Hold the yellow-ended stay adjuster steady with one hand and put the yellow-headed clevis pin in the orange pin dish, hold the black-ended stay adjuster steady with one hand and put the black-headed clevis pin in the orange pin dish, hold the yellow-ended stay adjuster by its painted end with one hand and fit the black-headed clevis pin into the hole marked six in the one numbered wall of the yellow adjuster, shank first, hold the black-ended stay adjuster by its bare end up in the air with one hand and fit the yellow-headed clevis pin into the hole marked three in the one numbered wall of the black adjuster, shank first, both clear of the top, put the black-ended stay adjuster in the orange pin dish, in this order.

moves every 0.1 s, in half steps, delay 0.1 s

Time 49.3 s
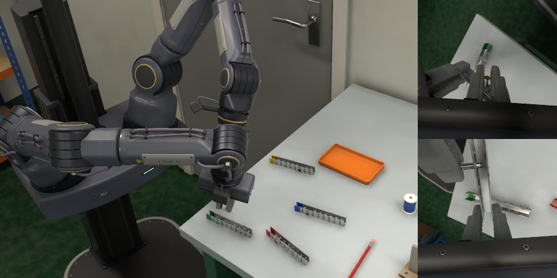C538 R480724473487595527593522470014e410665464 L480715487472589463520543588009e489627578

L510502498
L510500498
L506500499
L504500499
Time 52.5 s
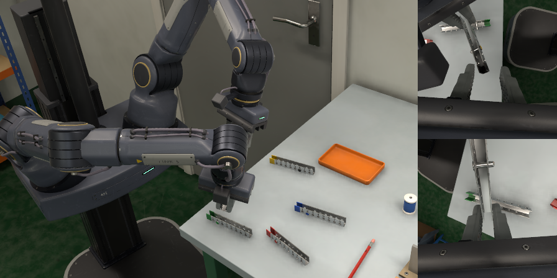C538 R480724473487595527593522470014e410665464 L489702493475596488428490569036e483623573

L503512493525454503500
L502514491523454501500
L503512493520460500500
L503508495516468499500
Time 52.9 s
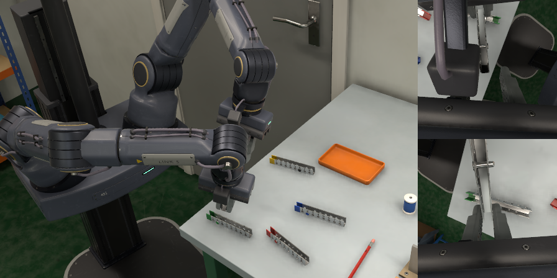C538 R480724473487595527593522470014e410665464 L490705492476597497410479539036e484625566

L500504498510478500500
L498502498
hold
L498498500500500498500
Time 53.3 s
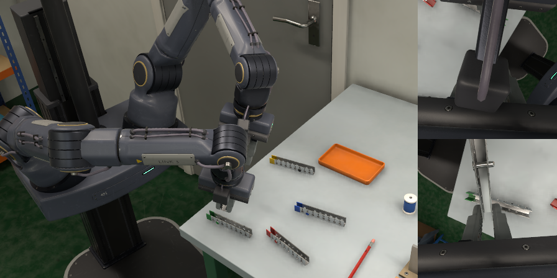C538 R480724473487595527593522470014e410664464 L490706491476597499407478529036e484625564

hold
hold
hold
L496506501
L494514501
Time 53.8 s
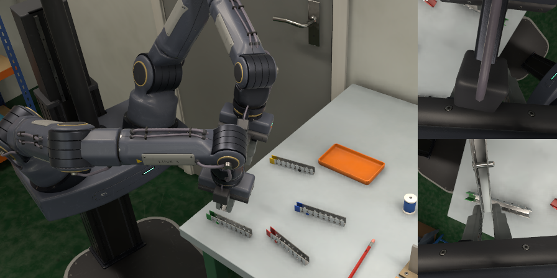C538 R480724473487595527593522470014e410664464 L491706491477597499407478529036e483625564

L492522502
L492526500
L492524500
L492518502
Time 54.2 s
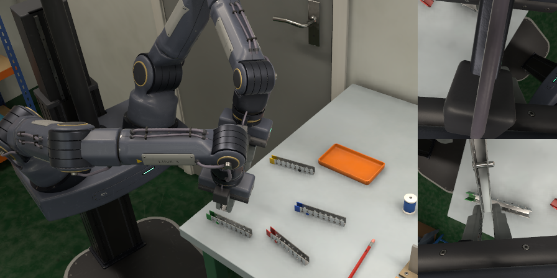C538 R480724473487595527593522470014e410665464 L489711491477597499407478529036e484626563

L494510501
L496506501
hold
hold
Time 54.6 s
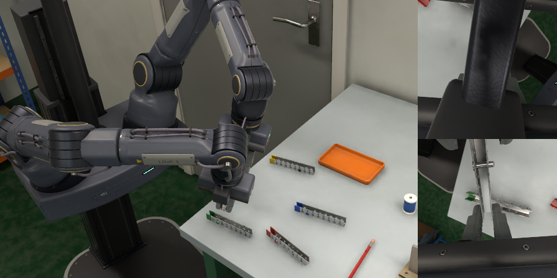C538 R480724473487595527593522470014e410665464 L489713491477597499407478529036e485626563

L498498500500500500464
hold
hold
hold
hold
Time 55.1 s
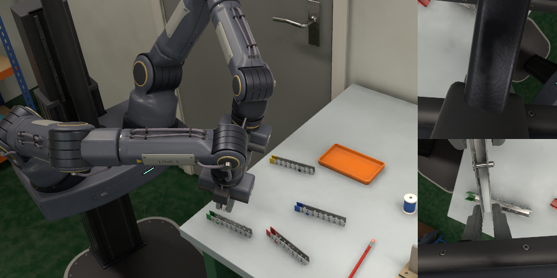C538 R480724473487595527593522470014e410665464 L489713491477597499407478529014e485627563

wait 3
R498498500500500500526
hold
hold
R496498501
hold
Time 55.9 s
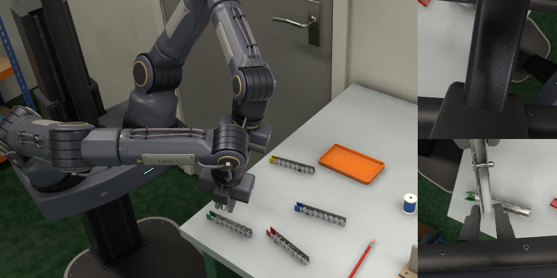C538 R480724473486595527593522470034e410665464 L489713491477597499407478529014e485627562

hold
hold
R498498500
R500490498
R501478496
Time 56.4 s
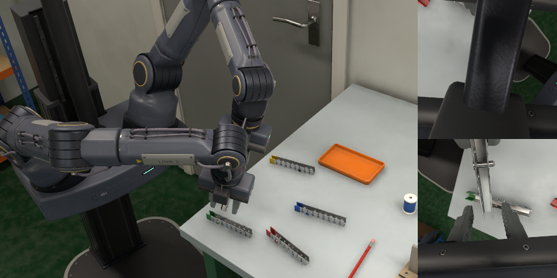C538 R480723472486595527593522470040e410664465 L489713491477597499407478529014e485627562

R498468492
R494462489498500498500
R485468487 L503500503498496500500
R475480487495500497500 L512502508496490501500
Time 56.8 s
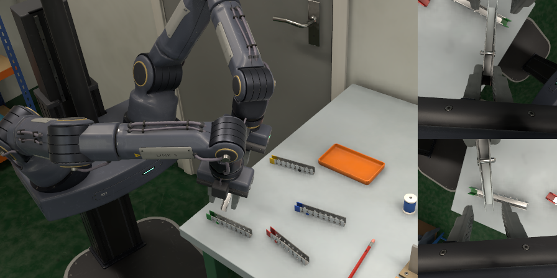C538 R480717470487596526593521470040e409661465 L489713491477597498407478529014e485626563

R467492489493500497500 L528508516492482502500
R463498490493500497500e460484476 L547512527490472502500
R463500490493500497500 L563516533486464503500
R463500490493500495500 L567516535484460501500
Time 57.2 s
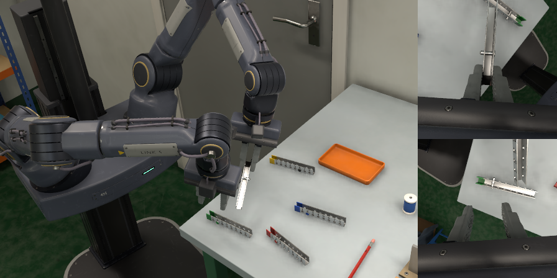C538 R473716467489597521593517469040e401657461 L498716496476596487403478512014e486626569

R463500490493500495500 L569516536484458499500
R461500488493500495500 L572516538483456498500
R463500490493500497500 L571516536485458497500
R465500491493500497500 L574516537485458497500
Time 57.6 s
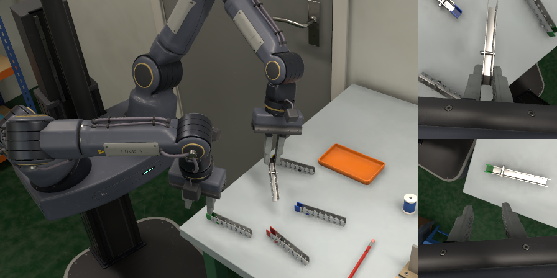C538 R465716465492598516594513468040e392652458 L514720503484594470404479485014e486625578

R474500493 L573514535485458495500
R480500494498500498500 L574514537485458495500
L572514538486460493500
L574516537486460493500
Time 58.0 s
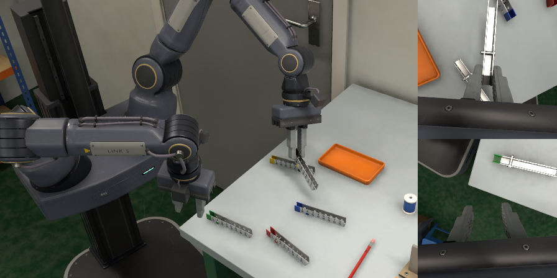C538 R462717464493599514594511468040e388650457 L529723511498590457411479459014e486625583

L572518538486458491500
L572520538488460490500
R496498501 L570518538490460490500
L563516535490464490500
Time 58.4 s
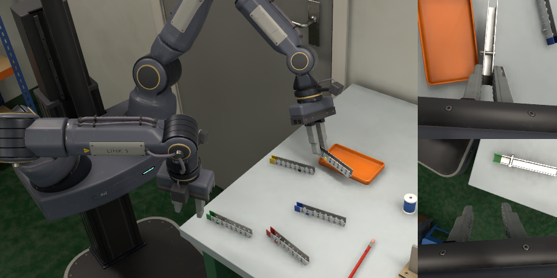C538 R462717464493599514594511468040e388650457 L545728519517586452425479437014e488627586

L547512529492472492500
L531508518495482495500
L514502507497492497500
hold
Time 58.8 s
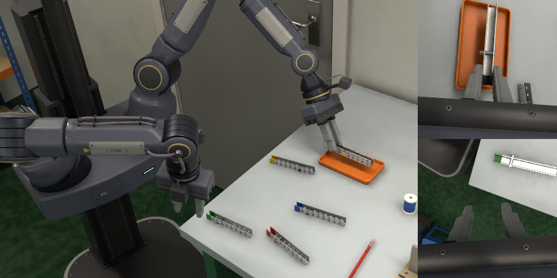C538 R462717464493599514594511468040e387650457 L553730523527583451434479427014e490628587

hold
hold
L496502501502500498500
L496508501505500497500
L494514501509498494500
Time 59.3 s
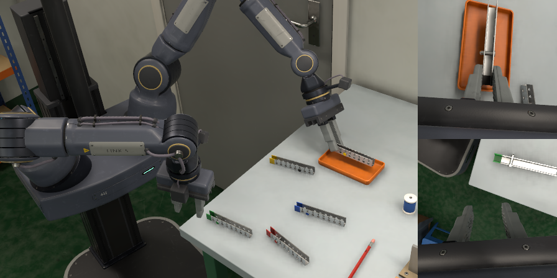C538 R462717464493599514594511468040e388650457 L552731523528583453434481427014e490628586

L494518501512498489500
L494516501514500487500
L494514501514500487500
L496508501512500489500
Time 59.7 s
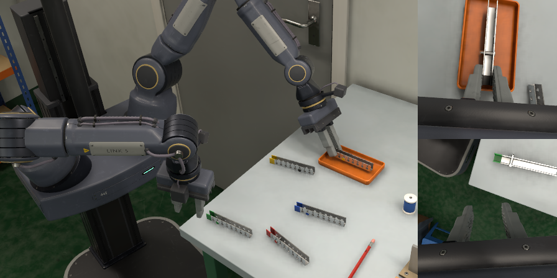C538 R462717464493599514594511468040e388650457 L552735523536585460434493425014e489627579

L496504501510500492500
L498500500507500494500
L498500500503500495514
hold
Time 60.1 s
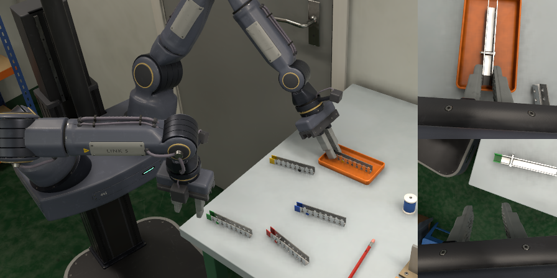C538 R462717464493599514594511468040e388650457 L552736523539585465433500425014e487626574

hold
hold
hold
hold
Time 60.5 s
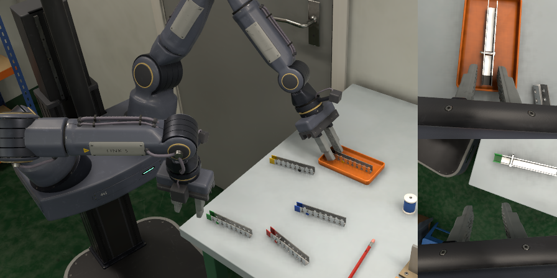C538 R462717464493599514594511468040e387650457 L552736523540585465434500425028e487626574

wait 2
R498498500500500500540 L495488503
L492478508500500500540
L489460517503500503540
L491448524506500507540
L497440535513500512540
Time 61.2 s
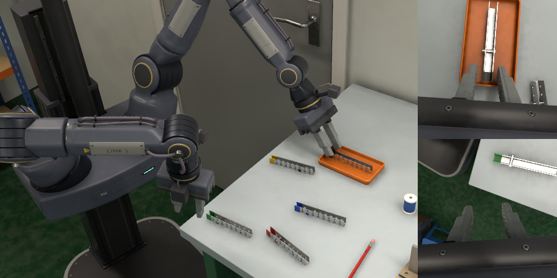C538 R462716464493599514594511468054e388650457 L551730526538586466434500425028e482622577

L504438546518500519540
R498500500 L509438549521500522540
L508446547519500522540
L505464534514500515536
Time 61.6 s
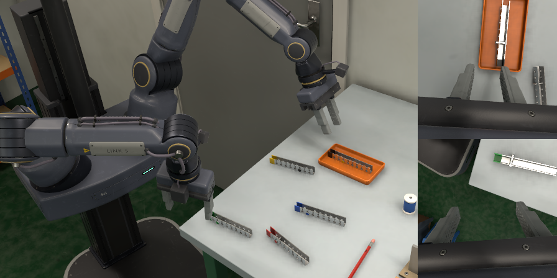C538 R462717464493599514594511468080e388650457 L552718535526594477434500425050e478620579

L503480522508500508500
L500490510
hold
hold
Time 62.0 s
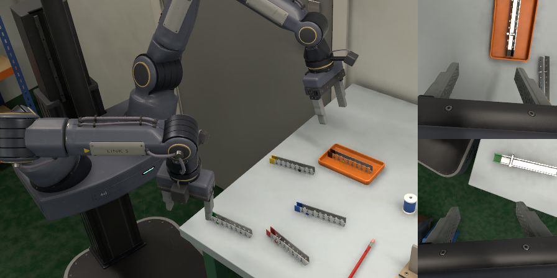C538 R462717464493599514594511468080e388650457 L553714539521596482433500425079e478620579

hold
hold
hold
hold
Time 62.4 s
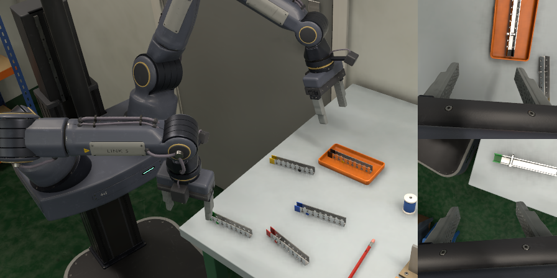C538 R462717464493599514594511468080e388650457 L553714539521596482434500425079e478620579

hold
hold
hold
hold
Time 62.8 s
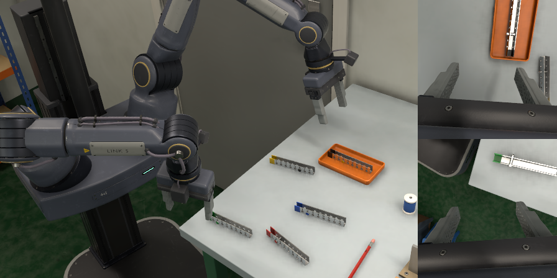C538 R462717464493599514594511468080e388650457 L553714539521596482433500425079e478620579

done
